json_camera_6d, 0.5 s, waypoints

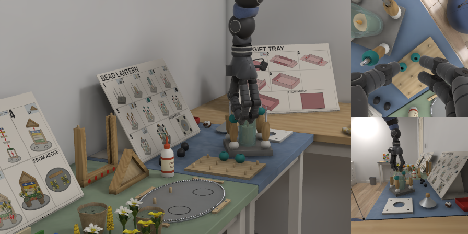R 197 -6 1732, 3 97 24, 34 21 -91, 30, tips 0 -27 176, 15 25 178, -15 26 179. Base. Camera 538, -2 -97 -23
{"arm": {"position": [0.197, -0.006, 1.732], "rotation": [0.939, -0.107, 0.328, 0.344, 0.212, -0.915], "gripper": 0.030, "thumb": [0.000, -0.027, 0.176], "index": [0.015, 0.025, 0.178], "middle": [-0.015, 0.026, 0.179]}, "base": [0.000, 0.000, 0.000]}

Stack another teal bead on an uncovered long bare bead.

{"arm": {"position": [0.191, 0.080, 1.731], "rotation": [0.968, -0.071, 0.240, 0.250, 0.214, -0.944], "gripper": 0.030, "thumb": [0.000, -0.026, 0.176], "index": [0.015, 0.025, 0.178], "middle": [-0.015, 0.026, 0.178]}, "base": [0.000, 0.000, 0.000]}
